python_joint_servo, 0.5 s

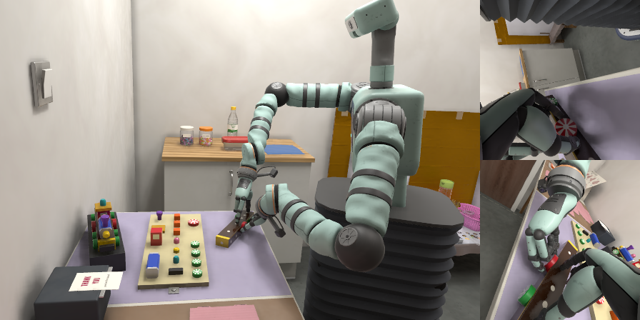R joints 98 20 -111 92 78 -19 28, 392 112 38, 0 0 -100, 13 99 0, 57, tips 13 -10 103, 14 82 105, 6 36 62. L joints 5 52 -33 129 54 -48 -53, 367 157 23, 71 -3 -71, 15 98 10, 22, tips 14 -15 105, 13 -62 106, 6 -37 55. Torso joints 260. Base. Camera 144 1145 517, 24 -93 -27, -96 -26 5
right.servo_j([1.706, 0.352, -1.931, 1.613, 1.353, -0.325, 0.496])
right.gripper.move(0.057)
right.move_thumb(0.013, -0.010, 0.103)
right.move_index(0.014, 0.082, 0.105)
right.move_middle(0.006, 0.036, 0.062)
left.servo_j([0.094, 0.908, -0.585, 2.256, 0.948, -0.840, -0.925])
left.gripper.move(0.022)
left.move_thumb(0.014, -0.015, 0.105)
left.move_index(0.013, -0.062, 0.106)
left.move_middle(0.006, -0.037, 0.055)
torso.move(0.260)
base.move(0.000, 0.000, 0.000)

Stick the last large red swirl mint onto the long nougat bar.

right.servo_j([1.714, 0.333, -1.950, 1.598, 1.389, -0.331, 0.479])
right.gripper.move(0.042)
right.move_thumb(0.013, -0.010, 0.104)
right.move_index(0.014, 0.074, 0.107)
right.move_middle(0.006, 0.037, 0.061)
left.servo_j([-0.008, 1.074, -0.465, 2.359, 1.014, -0.760, -0.883])
left.gripper.move(0.029)
left.move_thumb(0.013, -0.011, 0.105)
left.move_index(0.013, -0.067, 0.106)
left.move_middle(0.005, -0.037, 0.061)
